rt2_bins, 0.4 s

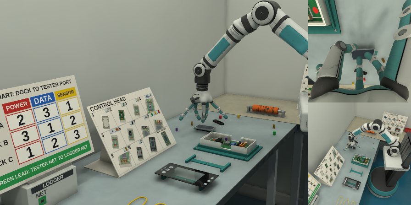R 607 -181 83, -1 0 -100, 34 -94 0, 27, tips 0 -22 147, 112 -37 129, 13 17 146, -13 17 147, -113 -37 129. Base. Camera 243 1524 616, 33 -91 -25, -94 -34 -3

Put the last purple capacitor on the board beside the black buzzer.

0 208 122 107 128 128 128 210 128 128 128 128 128 128 128 128 128 128 128 128 128 128 128 128 128 128
